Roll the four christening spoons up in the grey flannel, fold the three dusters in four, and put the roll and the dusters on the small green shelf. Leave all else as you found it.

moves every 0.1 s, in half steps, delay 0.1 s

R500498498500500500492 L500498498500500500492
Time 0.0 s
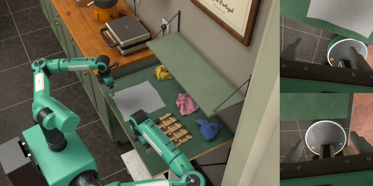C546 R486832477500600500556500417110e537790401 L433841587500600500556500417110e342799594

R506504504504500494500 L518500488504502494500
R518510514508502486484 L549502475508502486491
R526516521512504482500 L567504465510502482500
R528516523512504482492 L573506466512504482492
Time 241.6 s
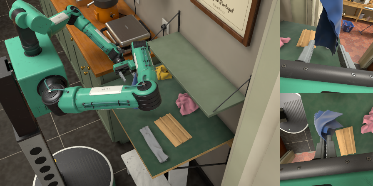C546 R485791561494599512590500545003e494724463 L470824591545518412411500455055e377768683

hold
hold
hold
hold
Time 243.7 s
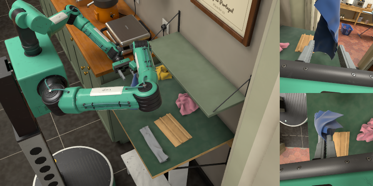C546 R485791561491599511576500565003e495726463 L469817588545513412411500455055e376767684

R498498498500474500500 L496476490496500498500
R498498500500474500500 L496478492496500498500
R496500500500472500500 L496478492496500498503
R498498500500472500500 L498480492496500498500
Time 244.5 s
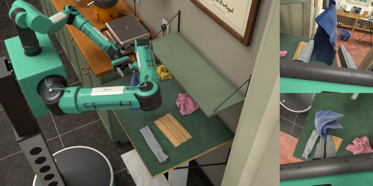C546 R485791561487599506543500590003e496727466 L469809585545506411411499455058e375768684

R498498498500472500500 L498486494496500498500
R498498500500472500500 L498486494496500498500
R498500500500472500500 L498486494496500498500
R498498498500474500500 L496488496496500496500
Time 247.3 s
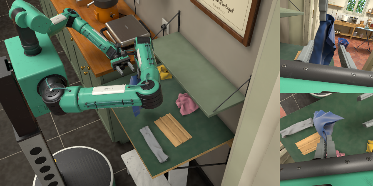C546 R485791561486599497475500597003e497730470 L468802583545495411411500455058e373772683

hold
hold
hold
hold
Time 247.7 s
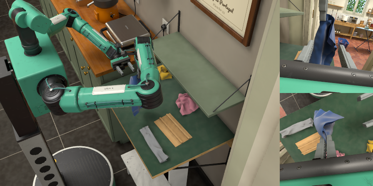C546 R485791561486599497475500597003e497730470 L468802583545495411411500455058e373772683

hold
hold
hold
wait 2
L500496484500504500500
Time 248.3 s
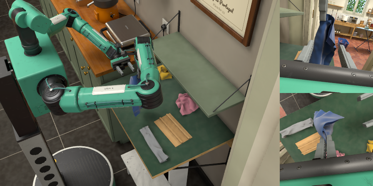C546 R485791561486599497475500597003e497730470 L468802583545495411411500455058e373772683

L505494468500506500497
L509496462502508500500
L509496464502508500500
L507496466502508502500
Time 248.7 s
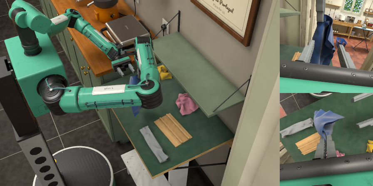C546 R485791561486599497475500597003e497730470 L470802578542495409409500458055e378772681

L507496468502506502500
L507498470
L507498470
L509498470500500500497
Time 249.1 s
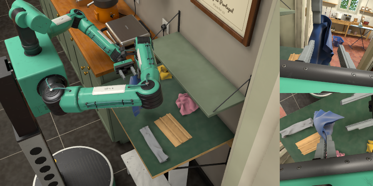C546 R485791561486599497475500597003e497730470 L472801571538496407407499462055e384772679

L509498470
L509498472
L509498472
L509498474
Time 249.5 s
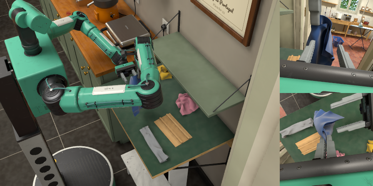C546 R485791561486599497475500597003e497730470 L474801564538496407407499462052e389774676

L509498476
L504498486
hold
hold
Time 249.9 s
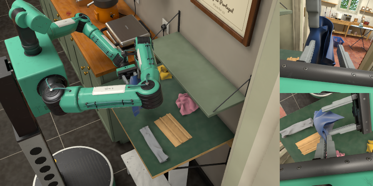C546 R485791561486599497475500597003e497730470 L476801560538496407407499462052e392776673

hold
hold
hold
L498498498
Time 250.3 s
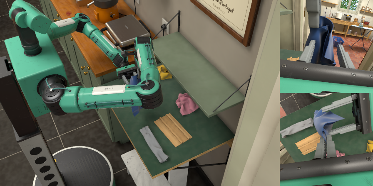C546 R485791561486599497475500597003e497730470 L476801560538496407407499462052e392776673

hold
hold
hold
hold
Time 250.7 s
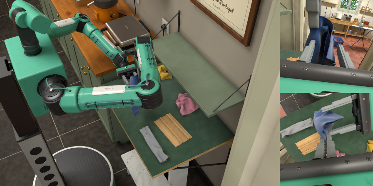C546 R485791561486599497475500597003e497730470 L476801560538496407407499462052e392776673

hold
hold
hold
hold
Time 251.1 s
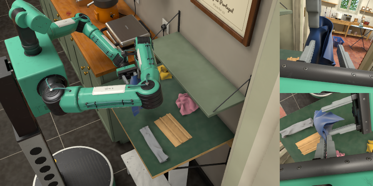C546 R485791561486599497475500597003e497730470 L476801560538496407407499462052e392776673

hold
hold
hold
hold
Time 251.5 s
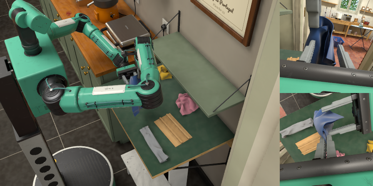C546 R485791561486599497475500597003e497730470 L476801560538496407407499462052e392776673

hold
hold
hold
hold
hold
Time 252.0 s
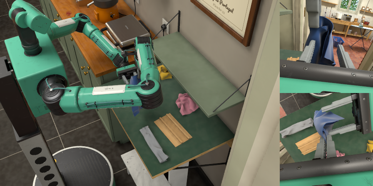C546 R485791561486599497475500597003e497730470 L476801560538496407407499462052e392776673

hold
hold
L498498500500500500487
hold
hold
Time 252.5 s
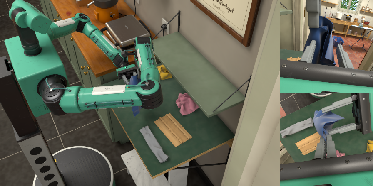C546 R485791561486599497475500597003e497730470 L476801560538496407407499462039e392776673

hold
L496498498500500498486
hold
hold
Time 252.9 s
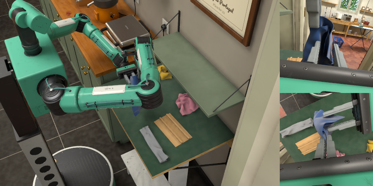C546 R485791561486599497475500597003e497730470 L476801560538496407407500462025e392776673

hold
L498500500500500500490
L498500500500500500490
L498498500500500500497
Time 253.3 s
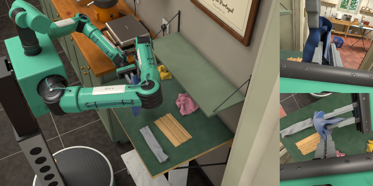C546 R485791561486599497475500597003e497730470 L476801560538496407407500462015e392776673

hold
L498498498500500500494
L498498498500500500494
L498498498500500500495
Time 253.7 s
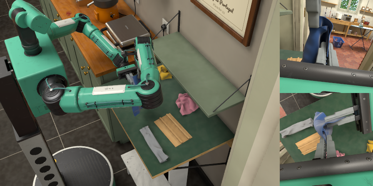C546 R485791561486599497475500597003e497730470 L476801560538496407407500462003e392776673

hold
hold
hold
hold
